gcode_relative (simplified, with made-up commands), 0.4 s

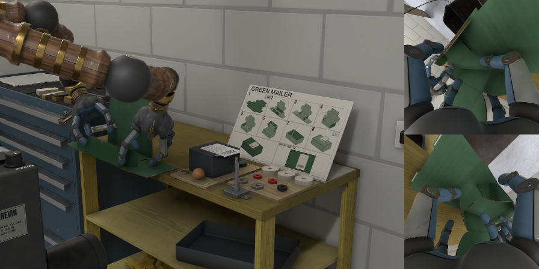R 743 -102 40, -2 41 -91, -5 91 41, 74, tips 0 -47 179, 90 0 179, 0 47 179, -89 0 179. L 739 137 46, 4 -74 -67, -3 67 -74, 71, tips 0 41 178, 87 -6 177, 0 -50 179, -65 -5 180. Base. Camera -244 -1490 573, 64 72 -27, 74 -67 0

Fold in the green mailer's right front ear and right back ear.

T1 G91 G1 X-0.1 Y-0.4 Z0.0 A0.0 B0.0 C0.0 S75.4
T1 M100 (thumb) 0.0 -1.9 -1.9
T2 G91 G1 X-0.3 Y-0.2 Z0.3 A0.0 B0.0 C0.0 S79.6
T2 M100 (thumb) 0.0 -5.2 -1.6
T2 M100 (index) 7.4 15.1 2.5
T2 M100 (ring) -15.9 11.6 -2.3
